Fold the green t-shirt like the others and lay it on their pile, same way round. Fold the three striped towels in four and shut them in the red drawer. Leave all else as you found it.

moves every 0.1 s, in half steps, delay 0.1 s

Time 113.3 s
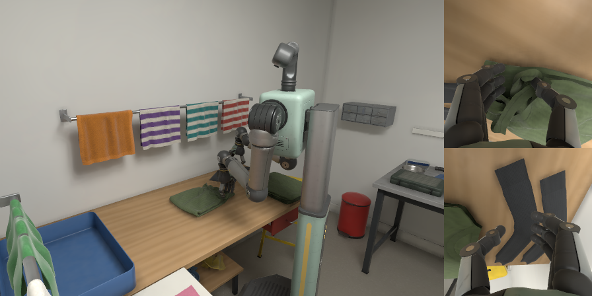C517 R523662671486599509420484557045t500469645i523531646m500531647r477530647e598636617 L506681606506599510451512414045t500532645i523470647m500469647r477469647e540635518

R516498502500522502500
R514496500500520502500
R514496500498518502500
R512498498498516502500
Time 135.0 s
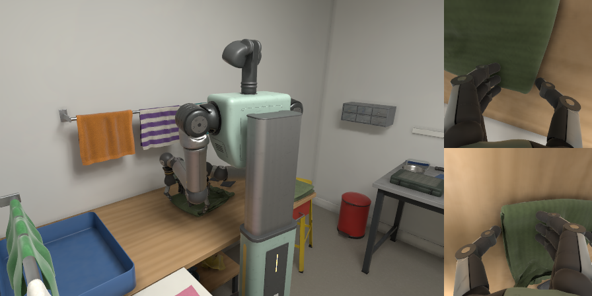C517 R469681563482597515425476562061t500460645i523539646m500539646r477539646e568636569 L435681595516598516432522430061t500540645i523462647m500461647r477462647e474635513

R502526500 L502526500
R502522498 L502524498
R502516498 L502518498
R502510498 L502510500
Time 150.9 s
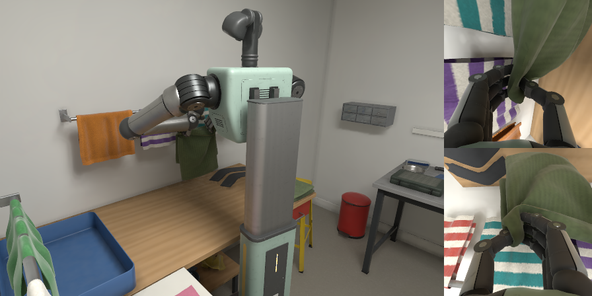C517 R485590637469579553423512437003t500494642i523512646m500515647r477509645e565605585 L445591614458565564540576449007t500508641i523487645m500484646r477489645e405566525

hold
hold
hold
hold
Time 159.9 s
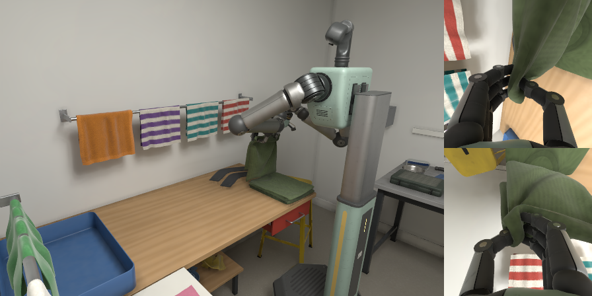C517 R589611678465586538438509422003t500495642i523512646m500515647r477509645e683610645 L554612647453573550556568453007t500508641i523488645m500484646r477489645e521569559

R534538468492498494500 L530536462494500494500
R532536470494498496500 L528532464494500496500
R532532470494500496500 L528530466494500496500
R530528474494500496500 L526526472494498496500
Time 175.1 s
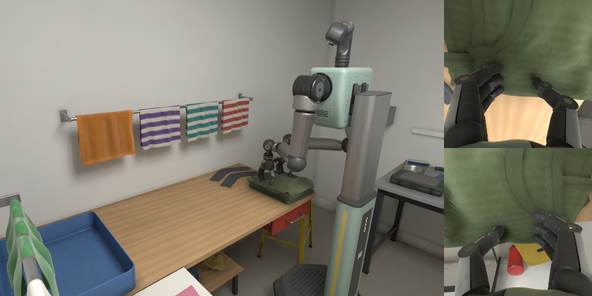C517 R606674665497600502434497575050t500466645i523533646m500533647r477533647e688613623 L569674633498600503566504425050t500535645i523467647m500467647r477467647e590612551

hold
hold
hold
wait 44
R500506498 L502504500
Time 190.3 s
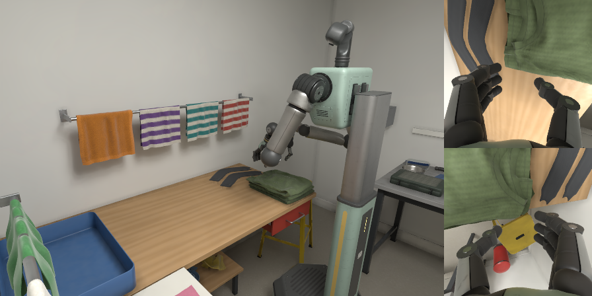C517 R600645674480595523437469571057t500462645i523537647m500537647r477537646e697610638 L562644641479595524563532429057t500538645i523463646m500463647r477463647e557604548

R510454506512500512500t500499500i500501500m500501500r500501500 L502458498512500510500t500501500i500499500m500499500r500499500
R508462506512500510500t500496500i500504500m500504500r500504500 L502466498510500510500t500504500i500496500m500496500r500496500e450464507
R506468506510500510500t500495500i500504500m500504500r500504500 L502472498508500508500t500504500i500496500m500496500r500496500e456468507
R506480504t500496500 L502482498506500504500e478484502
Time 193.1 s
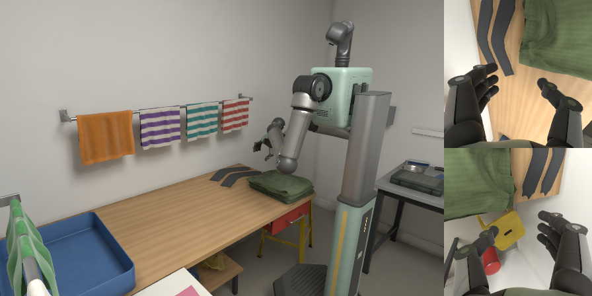C517 R603632677469588535441453566069t500456645i523543647m500543647r477542646e707605650 L561632641469588535558547434069t500544645i523457646m500457647r477457647e576610537

hold
R496496502504496504500 L496498502504506502500
R492494508506494508500 L492496506508514504500
R490494510508492510500 L490496506510518504500
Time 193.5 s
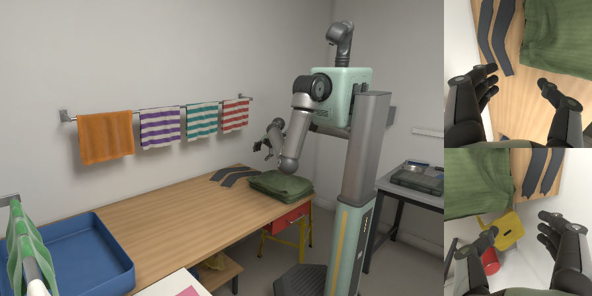C517 R602632677467588536441452565069t500456645i523543647m500543647r477542646e707605650 L561632641469588537557548433069t500544645i523457646m500457647r477457647e576610537

R490496512508490510500 L490496506512520504500
R488494514510488512500 L488494508514522506500
R486494512510486514500 L486492510514524506500
R484492514512486514500 L482494510514526506500e438474469
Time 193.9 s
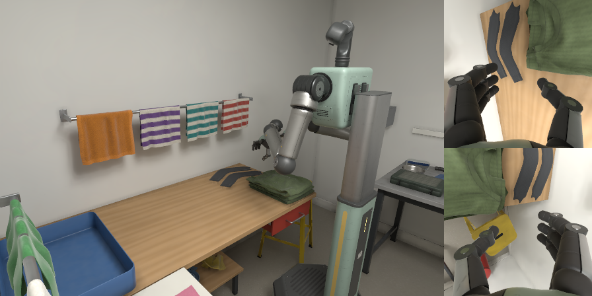C517 R599631681458582538441443557069t500456645i523543647m500543647r477542646e710606644 L559631644473583549544556430069t500544645i523457646m500457647r477457647e570608531

R486492516512486516500e491514412 L482494510516528508500e420460463
R484490520514486516500e483514404 L480492512518530508500
R486492518514486516500e485508426 L482492512518528506500
R490490516512488514500e496502466 L486490510516524506500
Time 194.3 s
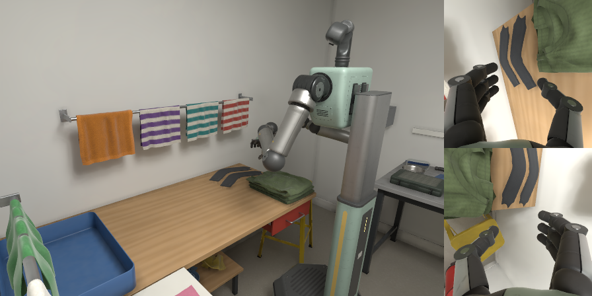C517 R596629685445573540442432545069t500456645i523543647m500543647r477543646e707609625 L555630647480575563526566430069t500544645i523457646m500457647r477457647e557601524

R494494512508492512500e504498490 L488492510512520506500
R494494510506494510500 L492494508510518506500
R494494512508496512500 L490494508510514506500
R488492512514500518500 L488492512518508508500
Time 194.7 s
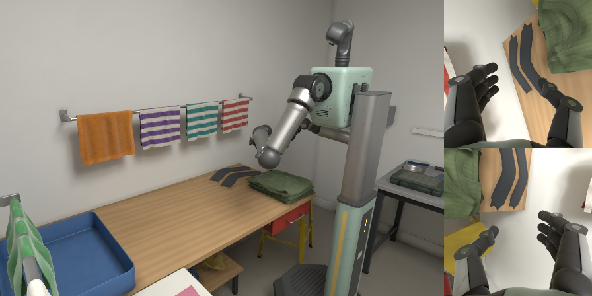C517 R593627688436565541445424535069t500456645i523543647m500543647r477543646e707609621 L552628650489568573512574434069t500544645i523457646m500457647r477457647e551596519

R486488514518504522500 L484488514524500510500
R490488512516506518500 L486490510522492512500
R492492510512506514500 L490492508520490510500
R492494510510504514500 L492492508518490508500
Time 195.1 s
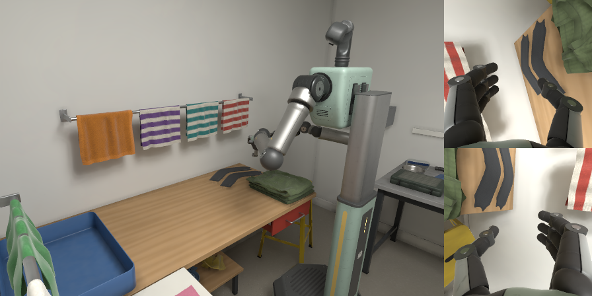C517 R590625691429551549457414527069t500456645i523543647m500543647r477543646e709608618 L548626653485555582506583445069t500544645i523457646m500457647r477457647e555597515

R492492510510504514500 L492492508516490508500
R492492510510504512500 L492494508516490508500
R494492508510504512500 L492492508516490508500
R492492508512504514500 L494492508516490508500
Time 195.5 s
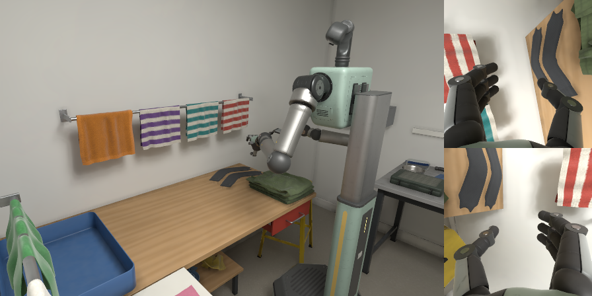C517 R588624694427540555466408521069t500456645i523543647m500543647r477543646e708608616 L546625655477544587505590456069t500544645i523457646m500457647r477457647e562599514

R492492508512506514500 L492490508516490508500
R488488512514506518500 L488488512522486510500
R486486516518508522500 L484486516528482514500
R484484518520508524500 L484484518530482516500
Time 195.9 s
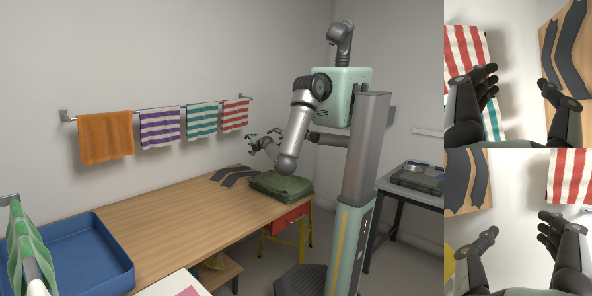C517 R585621696425526561477404513069t500456645i523543647m500543647r477543646e706609614 L543622657467530590503595470069t500544645i523457646m500457647r477457647e570603515

R486484516520508524500 L486482516530482514500
R486484514518508524500 L484484516530482514500
R486484514518508522500 L484484516528484514500
R486484514518506522500 L486482516526484512500
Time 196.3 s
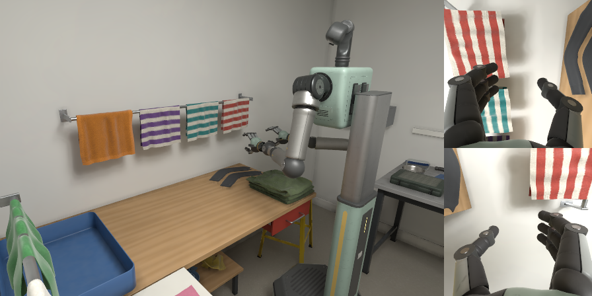C517 R582618700427503568495400499069t500456645i523543647m500543647r477543646e701610613 L539619661453505588495600492069t500544645i523457646m500457647r477457647e580608522

R486484512516506520500 L488482514524486510500
R488486512514506520500 L488484514524486512500
R490486510514506518500 L488486512522486512500
R492486510512506516500 L490484512520488510500
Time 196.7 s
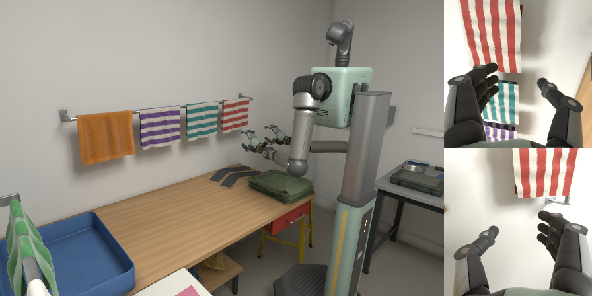C517 R579614704431483570510401486069t500456645i523543647m500543647r477543646e694611614 L536615665444484581487599510069t500544645i523457646m500457647r477457647e586611532

R492486508512504514500 L492486510518490508500
R492488506510504514500 L492486508516490508500
R494490506508504512500 L492488506514492506500
R496494502506502506500 L496494504508496504500
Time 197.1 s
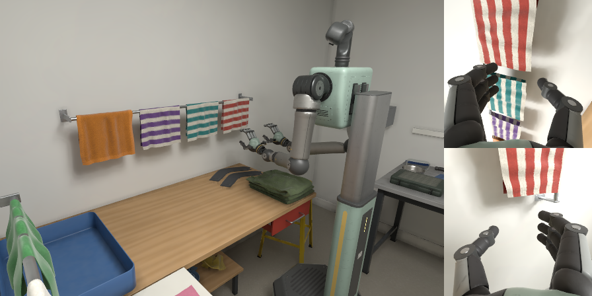C517 R577611706436469571520405477069t500456645i523543647m500543647r477543646e687612616 L533612667439469573479595523069t500544645i523457646m500457647r477457647e590612541

L498496500504498502500
hold
hold
hold
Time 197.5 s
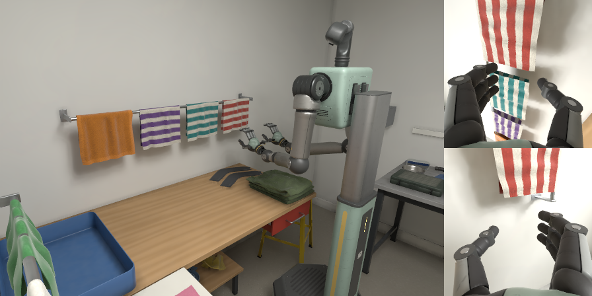C517 R576611707438466570523406474069t500456645i523543647m500543647r477543646e685612616 L532611668438465570477594526069t500544645i523457646m500457647r477457647e591612544

R502498500
R502502500 L502504500
R502514500e498516500 L502514498e494516500
R502530498e498534500 L502528498e494534498
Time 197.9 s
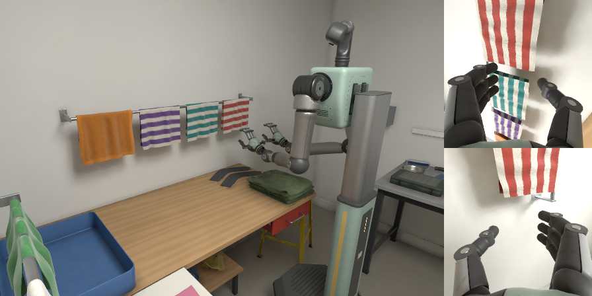C517 R576611707438466570522406474069t500456645i523543647m500543647r477543646e685612616 L532611668438465570477594526069t500544645i523457646m500457647r477457647e591612544

R500542498e498544500 L502542498e498544500
R500550498e496542502 L500550498e502542504
R502548498e496540502 L500548498e502540504
R502540498e498540500 L502540500e500540502
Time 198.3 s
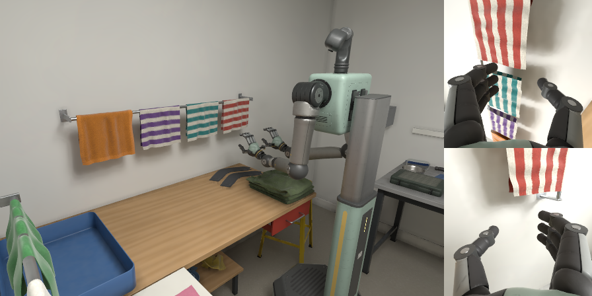C517 R576620707438466570523406474069t500456645i523543647m500543647r477543646e685620616 L532620668438465571477594526069t500544645i523457646m500457647r477457647e591621545

R502536498e498542500 L502538498e500542500
R502538498e498542502 L502540498e500542500
R502538498e498540502 L502538498e498540500
R502536500e498540502 L502534500e498540500
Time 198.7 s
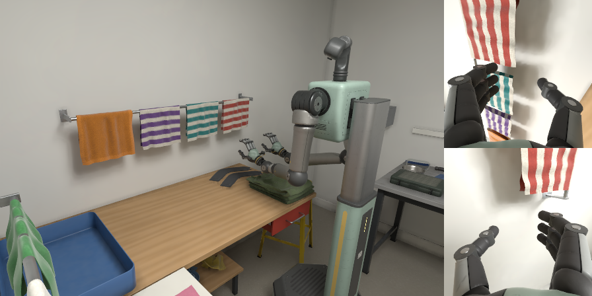C517 R576630706438466570523406474069t500456645i523543647m500543647r477543646e685629616 L532630668438465570477594526069t500544645i523457646m500457647r477457647e591630545

R502526500e500540500 L500526498e498540498
R502512498e502526500 L500512498e498526498
hold
hold
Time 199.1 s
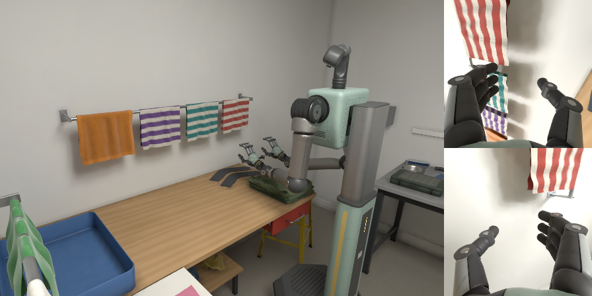C517 R576636707438466570522406474069t500456645i523543647m500543647r477543646e686637616 L532636668438465570477594526069t500544645i523457646m500457647r477457647e591637544

hold
hold
R490490504502498504500 L492492504502502502500
R478480508504496506500t500501500r500499500 L482482512506504504500t500499500
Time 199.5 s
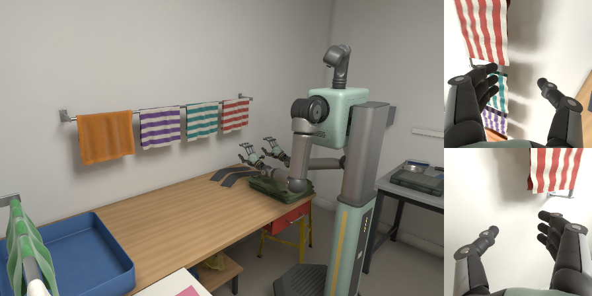C517 R576635707438466570523406474069t500456645i523543647m500543647r477543646e686637616 L532635668438465571477594526069t500544645i523457646m500457647r477457647e591637544

R470472512506494508500i500499500m500499500 L476476516508506506500i500501500m500501500r500501500
R466468512508492510500i500498500m500498500r500498500 L472472520510508508500i500502500m500502500r500502500
R464462514510492510500t500503500 L466468522512508508500t500497500
R460460517510490510500t500501500i500499500m500499500 L464464524512510510500t500499500m500501500
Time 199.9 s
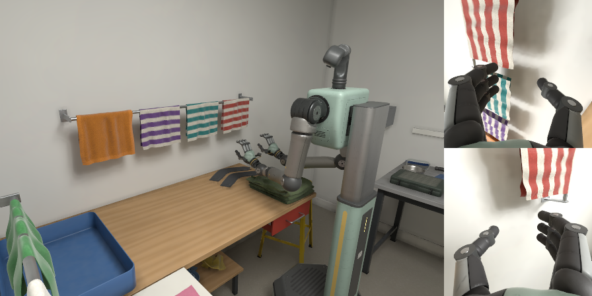C517 R569629710437458565530409470068t500457645i523542647m500542647r477542646e680637621 L527630672444457571474591534068t500544645i523458646m500458647r477458647e586637548

R458458519512490512500t500502500i500499500m500499500r500499500 L464462524512510510500t500498500i500501500m500501500r500501500
R456456519512490514500t500506499i500497500m500497500r500497500 L462462524512510510500t500494500i500503500m500503500r500503500
R456456517510490512500t500501500i500499500m500499500r500499500 L462462524514510510500t500499500i500501500m500501500r500501500
R458458517510490512500t500505500i500497500m500497500r500497500 L462464524512510510500t500495500i500503500m500503500r500503500
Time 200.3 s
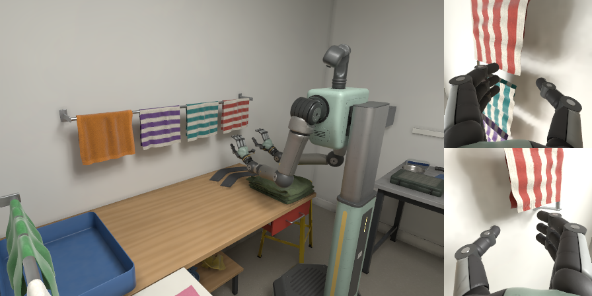C517 R560620714437447556541416465063t500460645i523540647m500540647r477540646e672636631 L518622678452447570471585544063t500540645i523460647m500460647r477460647e578635555

R462462516510492510500t500499500i500499500m500499500r500499500 L468466522510508508500t500501500i500501500m500501500r500501500
R466466514508492510500t500499500i500498500m500498500 L470468520510508508500t500499500i500502500m500502500r500502500
R472470510506494508500t500499500i500499500m500499500 L474474516510506506500t500501500i500501500m500501500r500501500
R478476508506494506500 L480480512508506506500
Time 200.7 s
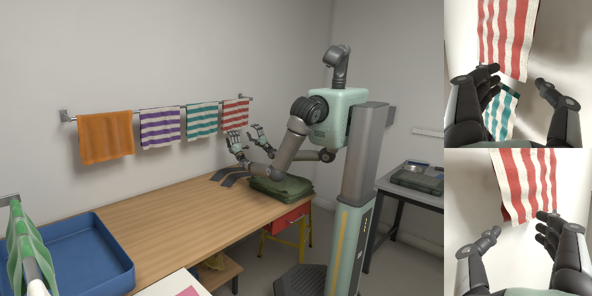C517 R551612718438438548549422462061t500460645i523539647m500539647r477539647e663633640 L511615684460438568469578554060t500539645i523461647m500461647r477461647e571632564

R488484504504496504500 L492486506
hold
hold
hold
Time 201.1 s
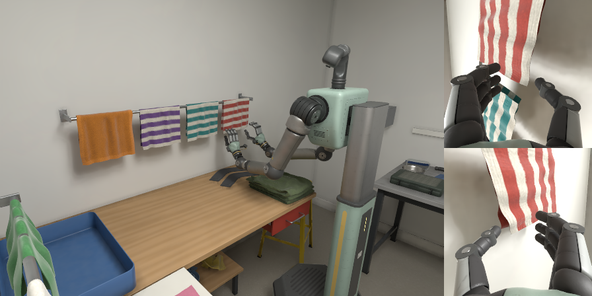C517 R549609719439436546552424462060t500460645i523538647m500538647r477539647e659632643 L509613685463436567469576556060t500540645i523462647m500462647r477462647e568630568

hold
hold
R498494504 L498494504
R494488508 L494490506
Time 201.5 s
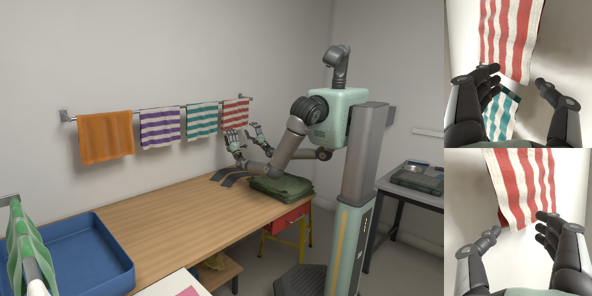C517 R549609719438436546552423462060t500460645i523538647m500538647r477539647e659632643 L509613685463436567469577556060t500540645i523462647m500462647r477462647e568630567

R492484508 L494486506
R494480506 L496482504
R498476502 L500478502
R502472500 L502476500
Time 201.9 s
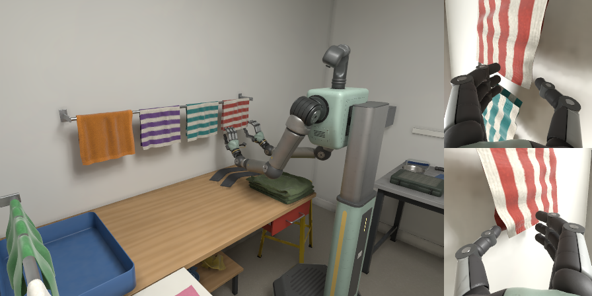C517 R547606721439436546552423462060t500460645i523538647m500538647r477539647e658631644 L508610687462436567469577556060t500540645i523462647m500462647r477462647e567630569

R502472498 L502476498
R502472498 L502478498
R502476500 L502478498
R502480500 L502482498
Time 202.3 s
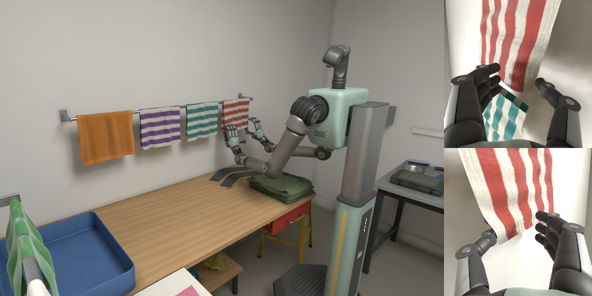C517 R547600721439436546552423462060t500460645i523538647m500538647r477539647e658631645 L508605687463436567469577556060t500540645i523462647m500462647r477462647e566630567

hold
R502494498 L502496498
hold
hold
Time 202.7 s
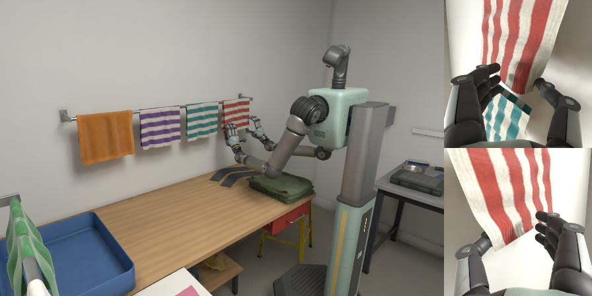C517 R547598721438436546552423462060t500460645i523538647m500538647r477539647e659631645 L508603687463436567469577556060t500540645i523462647m500462647r477462647e566630567

hold
hold
hold
L502496498
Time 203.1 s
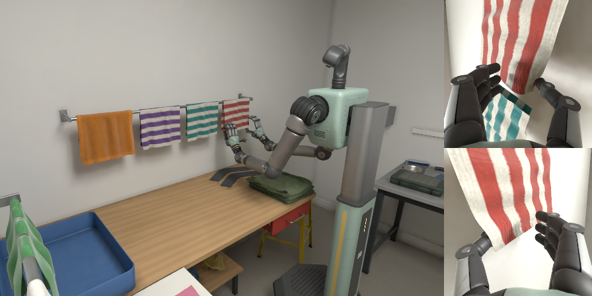C517 R547598721438436546552423462060t500460645i523538647m500538647r477539647e659631645 L508603687463436567469577556060t500540645i523462647m500462647r477462647e566630567

hold
hold
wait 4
L504506498
L506516496
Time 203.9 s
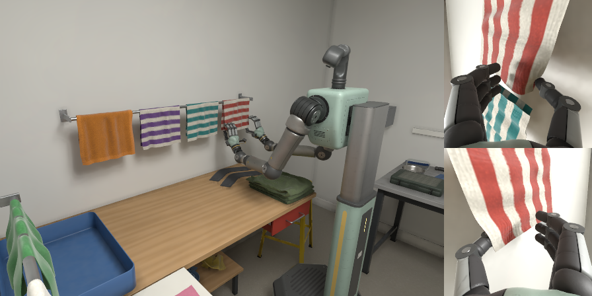C517 R547598721438436546552423462060t500460645i523538647m500538647r477539647e659631645 L508603687463436567469577556060t500540645i523462647m500462647r477462647e566630567

L506520496
L504520496
L502520496
L502520496
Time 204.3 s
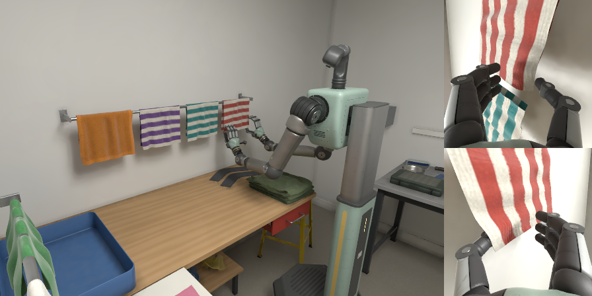C517 R547598721438436546552423462060t500460645i523538647m500538647r477539647e659631645 L508607686463436567469577556060t500540645i523462647m500462647r477462647e567630567

L502514498
L500510502
L494504508
L488500514
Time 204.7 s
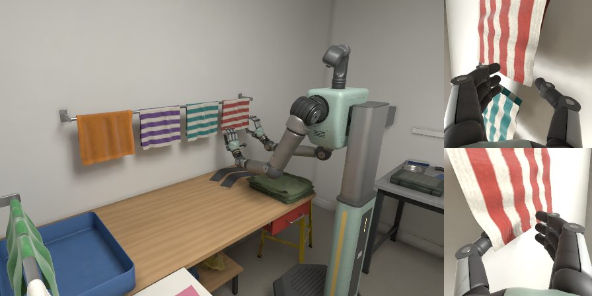C517 R547598721438436546552423462060t500460645i523538647m500538647r477539647e659631645 L508611686463436567469577556060t500540645i523462647m500462647r477462647e568630568

L492490510
L498480502
L502472498
L504472496
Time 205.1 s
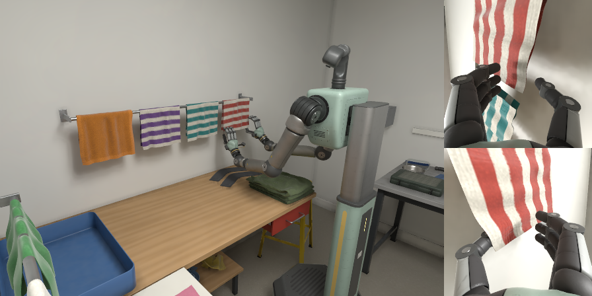C517 R547598721438436546552423462060t500460645i523538647m500538647r477539647e659631645 L506610689463436567469577556060t500540645i523462647m500462647r477462647e566629571

L504474496
L504480494
L506484494
L506486494
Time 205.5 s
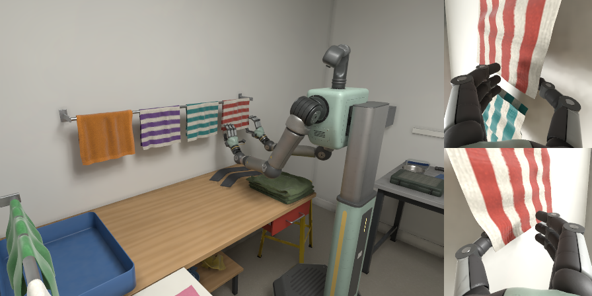C517 R547598721438436546552423462060t500460645i523538647m500538647r477539647e659631645 L507605688463436567469577556060t500540645i523462647m500462647r477462647e566629569

hold
hold
L502498498
hold
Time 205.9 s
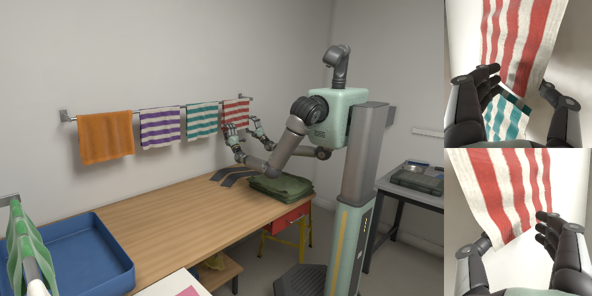C517 R547598721438436546552423462060t500460645i523538647m500538647r477539647e659631645 L507603687463436567469577556060t500540645i523462647m500462647r477462647e566629567

hold
hold
hold
hold
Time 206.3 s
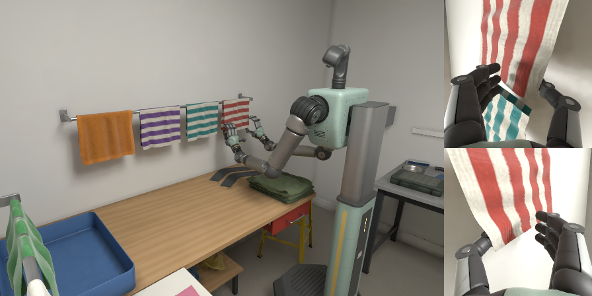C517 R547598721438436546552423462060t500460645i523538647m500538647r477539647e659631645 L507603687463436567469577556060t500540645i523462647m500462647r477462647e566629567

hold
hold
hold
hold
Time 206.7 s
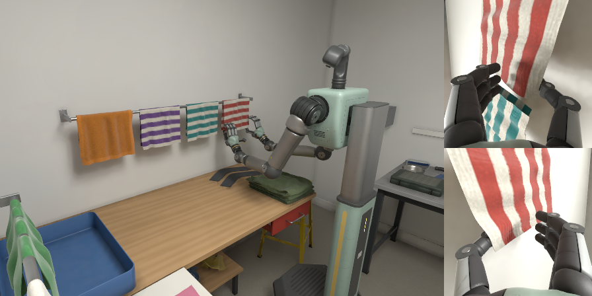C517 R547598721438436546552423462060t500460645i523538647m500538647r477539647e659631645 L507603687463436567469577556060t500540645i523462647m500462647r477462647e566629567

hold
R502500500t500502500i500498500m500498500r500498500 L502500500t500498500i500502500m500502500r500502500
R500502500t500505500i500495500m500495500r500495500 L500502502t500497500
R498504500i500495500 L500502502t500487498i500506499m500507499r500506499
R498504502t500506500i500495500m500495500r500494500 L500502502t500498500i500502500m500503500r500503500
R498502502t500505500i500495500m500495500r500495500 L500502502t500496500i500505500m500505500r500505500
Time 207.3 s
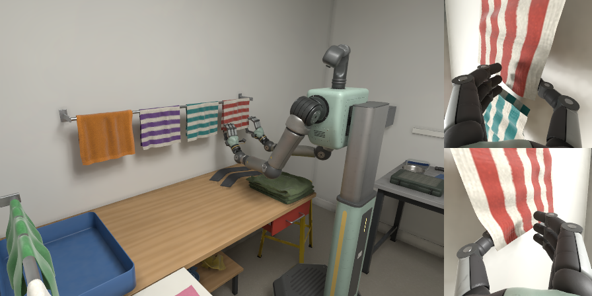C517 R546599721438436546552423462053t500464645i523534647m500534647r477535647e658631645 L507604688463436567469577556051t500534644i523465646m500465646r477465646e566629568

R498500500t500506500i500494500m500494500r500494500 L500502502t500497501i500506501m500506501r500506501
R500502500t500505500i500495500m500495500r500495500 L500504502i500509500m500509500r500509500
R500504500t500506500i500494500m500494500r500494500 Lt500494500i500511500m500506500r500510500
R498504502t500508500i500495500m500495500r500492500 L500502502t500492500i500510500m500506500r500507500
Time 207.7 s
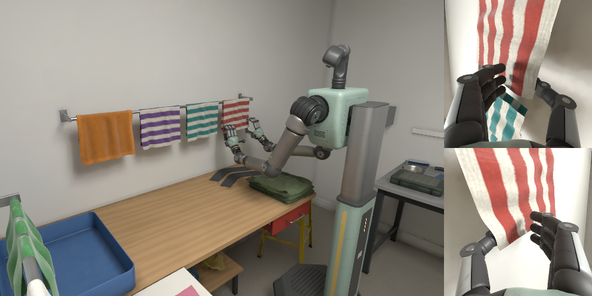C517 R546600722439436546552423462042t500469645i523529647m500529647r477529647e657630645 L506605689463436567469577556041t500531645i523472647m500472647r477472647e566629569

R498502500i500494500m500494500r500494500 L500502502t500490500i500505500m500507500r500506500
R500502500t500508500i500492500m500492500r500493500 L500502502t500489500i500505500r500505500
R500504500t500506500r500494500 L500502502t500490500i500505500m500506500r500506500
R498502502t500508500i500492500m500492500r500492500 L500502502t500495500i500505500m500506500r500505500
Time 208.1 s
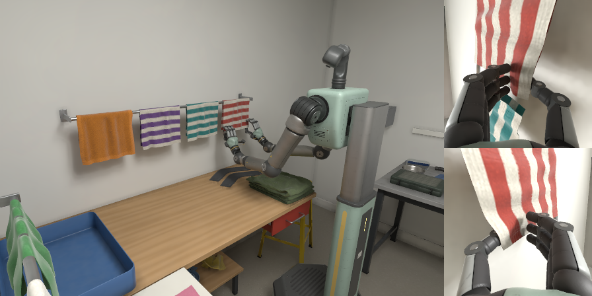C517 R545601722439436546552423462027t500477645i523521647m500521647r477521647e656630646 L506606690463436567469577556024t500521645i523480647m500479647r477480647e566629571

R498502502t500505500r500495500 L500502502t500495500i500505500m500506500r500505500
R498502500t500505500i500494500m500494500r500495500 L500504502t500495500i500505500m500506500r500505500
R500502500t500505500i500494500m500494500r500495500 L500504502t500495500i500505500m500506500r500505500
R500500500t500505500i500494500m500494500r500495500 Lt500495500i500505500m500506500r500505500
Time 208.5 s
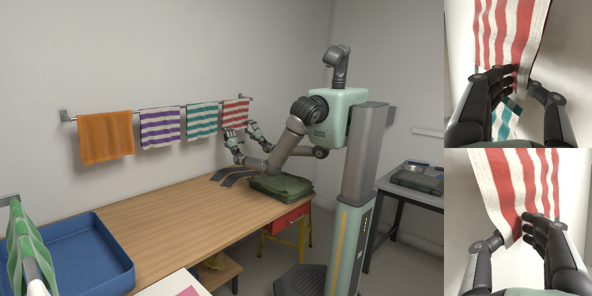C517 R544602723438436546552423462014t500483645i523514647m500514647r477515647e655630646 L505607690463436567469577556012t500515645i523486647m500486647r477485647e566628572

Rt500505500i500494500m500494500r500495500 Lt500495500i500505500m500506500r500505500
Rt500505500i500494500m500494500r500495500 Lt500495500i500505500m500506500r500505500
Rt500505500i500494500m500494500r500495500 Lt500495500i500505500m500506500r500505500
Rt500505500i500494500m500494500r500495500 Lt500495500i500506500m500506500r500505500
